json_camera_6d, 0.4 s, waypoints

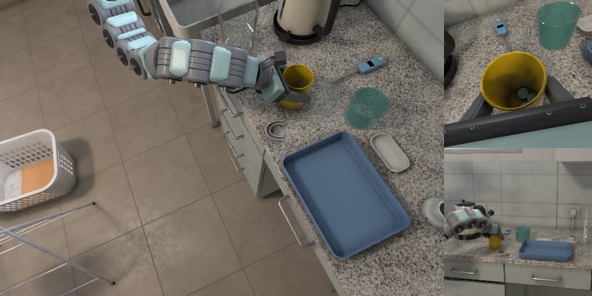R 216 -172 739, 79 2 61, 27 89 -38, 75. Base. Camera 695, -8 -37 -92
{"arm": {"position": [0.216, -0.172, 0.739], "rotation": [0.546, -0.465, -0.697, 0.271, 0.885, -0.378], "gripper": 0.075}, "base": [0.000, 0.000, 0.000]}

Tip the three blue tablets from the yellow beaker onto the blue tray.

{"arm": {"position": [0.219, -0.170, 0.699], "rotation": [0.548, -0.454, -0.702, 0.244, 0.890, -0.385], "gripper": 0.065}, "base": [0.000, 0.000, 0.000]}
